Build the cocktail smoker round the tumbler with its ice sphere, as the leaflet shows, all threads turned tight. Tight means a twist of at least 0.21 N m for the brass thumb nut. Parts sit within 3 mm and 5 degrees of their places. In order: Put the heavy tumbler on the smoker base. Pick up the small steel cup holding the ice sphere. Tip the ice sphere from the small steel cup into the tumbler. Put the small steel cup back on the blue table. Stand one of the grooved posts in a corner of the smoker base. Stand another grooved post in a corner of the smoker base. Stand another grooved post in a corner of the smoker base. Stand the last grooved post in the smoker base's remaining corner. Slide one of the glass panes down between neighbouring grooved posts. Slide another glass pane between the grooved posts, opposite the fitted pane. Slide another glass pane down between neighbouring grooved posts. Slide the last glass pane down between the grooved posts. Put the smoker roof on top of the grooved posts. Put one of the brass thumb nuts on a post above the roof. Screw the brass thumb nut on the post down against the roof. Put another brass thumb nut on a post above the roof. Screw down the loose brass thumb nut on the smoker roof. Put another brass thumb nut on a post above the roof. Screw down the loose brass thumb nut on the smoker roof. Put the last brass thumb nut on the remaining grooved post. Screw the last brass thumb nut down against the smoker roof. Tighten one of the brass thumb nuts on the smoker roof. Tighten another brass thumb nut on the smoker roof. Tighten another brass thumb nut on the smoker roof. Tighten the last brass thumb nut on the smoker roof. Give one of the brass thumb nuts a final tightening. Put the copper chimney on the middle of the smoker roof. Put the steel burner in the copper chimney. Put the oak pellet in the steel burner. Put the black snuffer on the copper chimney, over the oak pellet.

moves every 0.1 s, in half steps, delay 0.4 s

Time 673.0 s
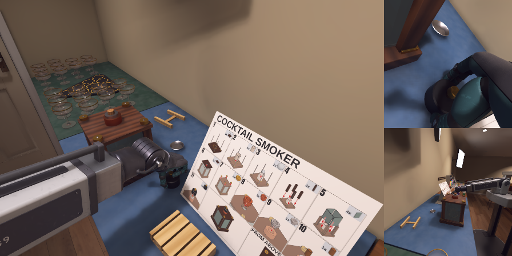C535 R481645384500600500546500589055t515512622i524582623m506581623r491531579l482533570e456588338

Ri500498500
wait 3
Ri500499500
hold
hold
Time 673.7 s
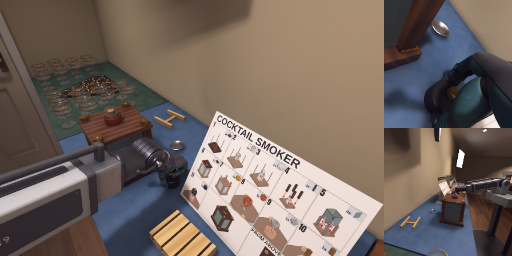C535 R481645384500600500546500589053t515512623i524579623m506579623r491531579l482533570e456588338

hold
Ri500498500
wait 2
Rt500508499i499501500m500496499r500500499
Rt501519497i499496500m500491498r500499496l501499497
Rt502528493i499490499m500486496l501499496
R502496501t502528493i499487499m500484496r500499496l502499496
R502478501r500499496l502500496
R503458500r500499496l502500496
R501436498r500499496l501499496
R501416498r500499496l501499496
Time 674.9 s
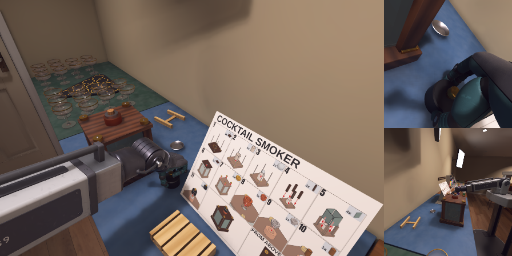C535 R481645384500600500546500589048t516515622i524578623m506579623r491531576l482532567e456588338

R500402500r500499496l500499496
R502398501
R502398501r500499496l500500498
R502398501r500500496l501501498
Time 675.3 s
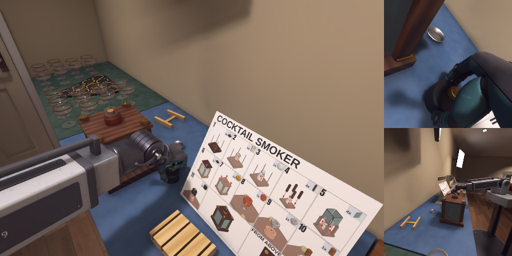C535 R481634384500600500546500589048t516515622i524578623m507578623r491530572l483531562e456577338

R495398504
R483402510r500500496
R461414521
R441428528
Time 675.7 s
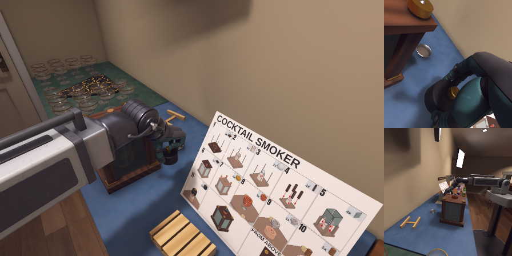C535 R481611384500600500546500589048t516515622i524578623m507578623r492528568l483530558e455559338

R428444536
R419456541
R415462543
R416462542
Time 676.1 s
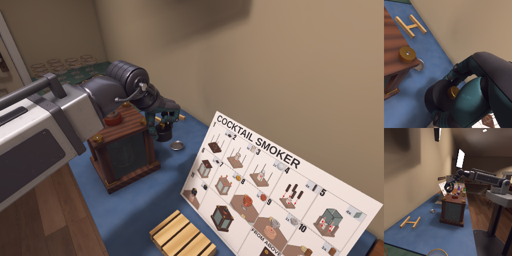C535 R474591387500600500546500589048t516515622i524578623m507578623r492528565l484531556e449544341

R417462543
R417464543
R424478538500500503500
R433494532
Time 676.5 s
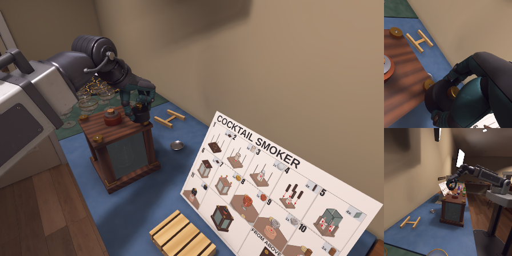C535 R456581396501600500546500589048t516515622i524578623m507578623r492528565l484531556e434536348

R459518521
R486534509
R500526503
hold
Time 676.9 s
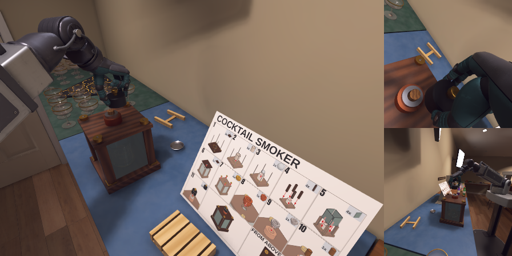C535 R438575404500600500547500589048t516515622i524578623m507578623r492528565l484531556e420532355

hold
hold
hold
hold
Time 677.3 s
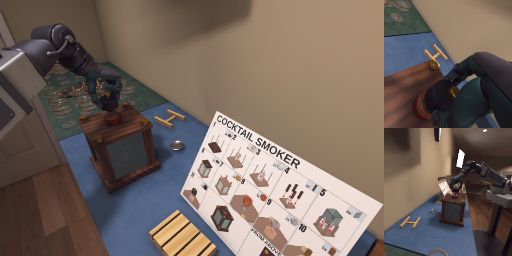C535 R434580406500600500546500589048t516515622i524578623m507578623r492528565l484531556e418536356

R504504498
R504508498
R504510501
R504512501
R504512498
R504512498t500526493r500501497l500500501
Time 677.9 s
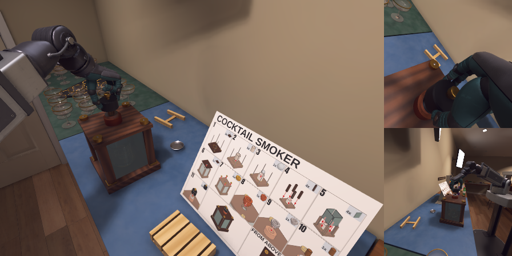C535 R434581406500600500546500589048t516515622i524578623m507578623r492528565l484531556e418537356

R503510500
R504510501
R504510501
R503510500
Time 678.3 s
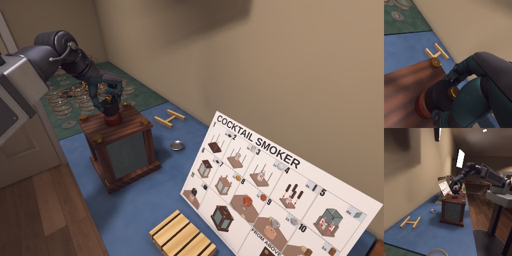C535 R434584406500600500546500589048t515515622i524578623m507578623r492528565l484531556e419539356

R503510500
R503512500t503527493
R503498500
hold
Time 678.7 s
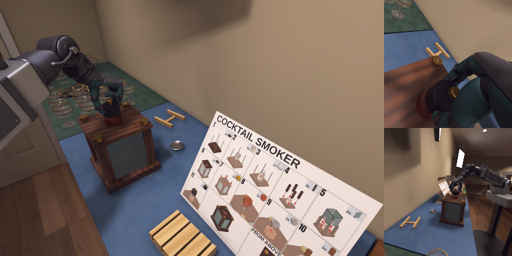C535 R434586406500600500546500589048t514515622i524578623m507579623r492529564l483531556e419541356

hold
hold
hold
hold
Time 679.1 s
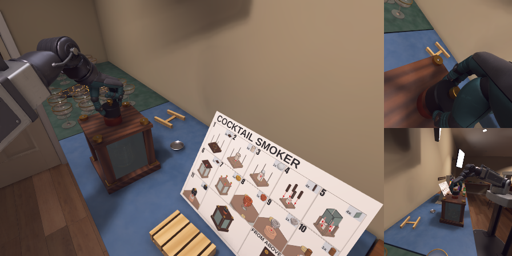C535 R434586406500600500546500589048t514516622i524578623m507579623r492529564l483531556e419541356

R503500500
R503502500t504526493m499483495
R502504501
R502508501
R503510500
R503510500
R503506500
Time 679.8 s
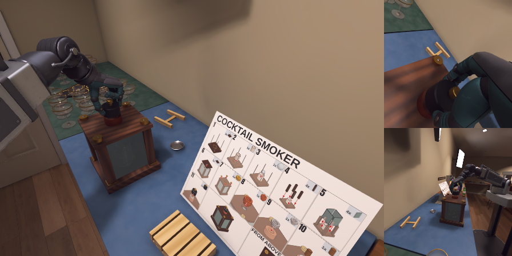C535 R434587406500600500546500589048t515516622i524578623m506578623r492529564l483531556e419541356

R503500500
Rt501527493m500485496
hold
hold
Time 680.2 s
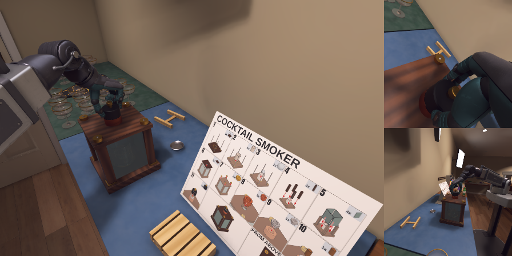C535 R434589406500600500546500589048t516515622i524578623m506578623r492529564l483531556e418543356

hold
hold
Rt500526494i499489499m500486497
Rt500513498i500495500m500493499r500500499l500500501
Rt501500500i500501500m500500499r500500499l500500499
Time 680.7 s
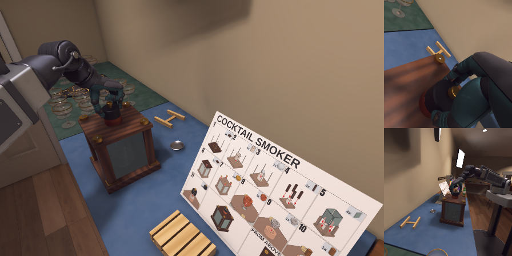C535 R434589406500600500546500589048t516515622i524578623m506578623r492529564l483531556e418543356

Rt501499500m500501500r499500500l501500500
Rr499500500l501500500
Rt500499500i500501500m500501500r500500501l500500501
Ri500502500m500501500r501500500
Rt500495500i500506500m500505500r500500501l500500502
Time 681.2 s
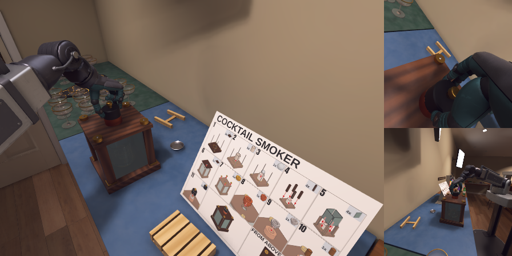C535 R434589406500600500546500589051t516513622i524579623m506579623r492529564l483531556e418543356

Rt499493499i500509499m500508500r500500505l501499505
Rt499491499i500510499m500511500r500499506l500499507
Rt499494500r499502508l500500506
Rm500504500r499502506l500501505
Rr499502505
Rr500501503l500501504
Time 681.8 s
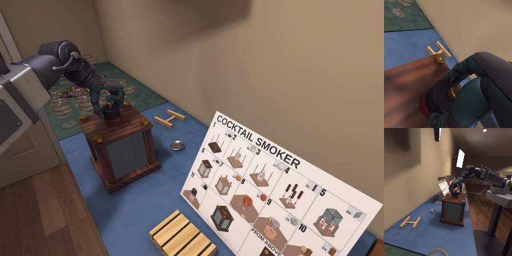C535 R434589406500600500546500589064t516508622i524586623m506586623r492529568l483530559e418543356

Rr500501503
Rt500501500l499501505
hold
Rl500501503
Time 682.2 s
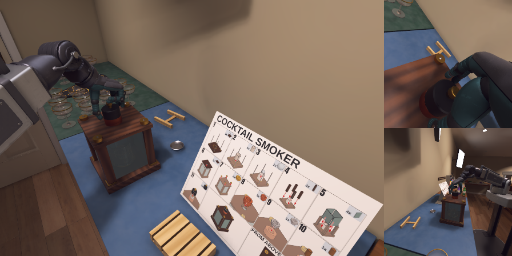C535 R434589406500600500546500589074t515503622i524592622m506592623r491531576l483531566e418543356

R503488500
R503472500
R503454500
R503440500
R502428494
R501420488
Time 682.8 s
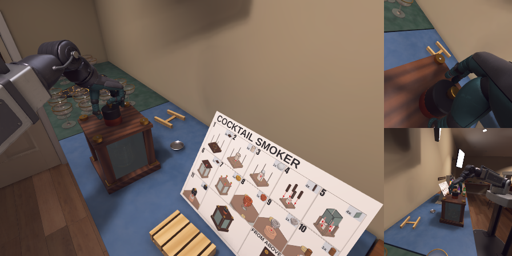C535 R434587406500600500546500589073t515504622i524592622m506592623r491532578l482532570e418540356

R497422475
R491436458
R489452452
R491462456
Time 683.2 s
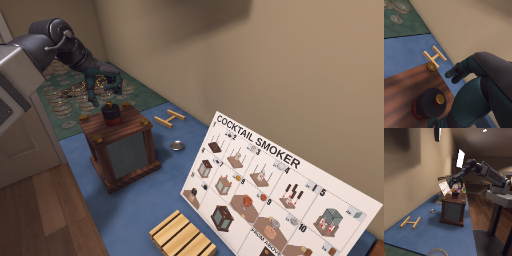C535 R434573406500600500546500589073t515504622i524592622m506592623r491532578l482532570e418528355

R495476471
R500492487
hold
hold
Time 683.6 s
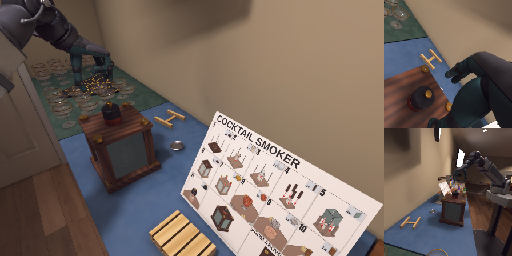C535 R431560397500600501546500589073t515504622i524592622m506592623r491532578l482532570e416519347

hold
hold
hold
hold
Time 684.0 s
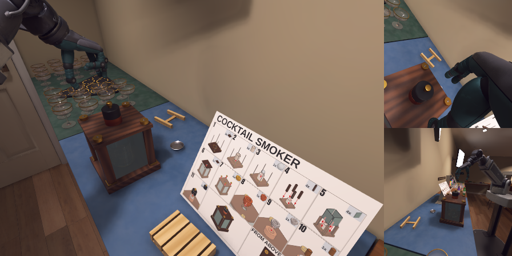C535 R430557394500600500546500589073t515504622i524592622m506592623r491532578l482532570e416518346

hold
hold
hold
hold
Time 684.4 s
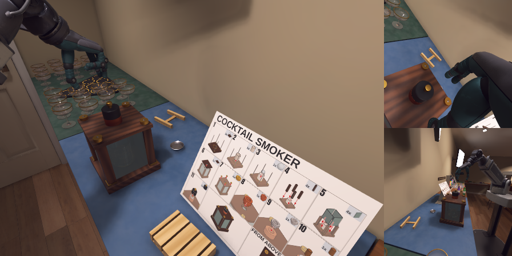C535 R430558394500600500546500589073t515504622i524592622m506592623r491532578l482532570e416518346

hold
hold
hold
hold
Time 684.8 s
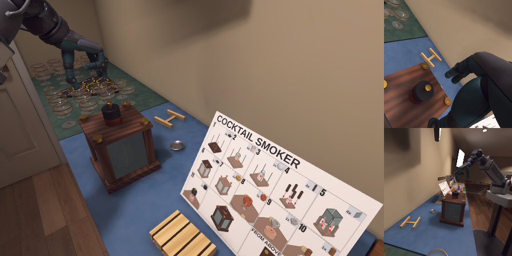C535 R430558394500600500546500589073t515504622i524592622m506592623r491532578l482532570e416518346

done
